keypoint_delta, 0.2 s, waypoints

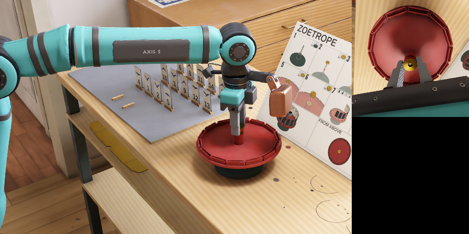R 95 772 1249, 0 100 0, 43 0 90, 28. Camera 888, -4 51 86, 100 8 0

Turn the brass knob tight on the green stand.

R500500502504501530495501466
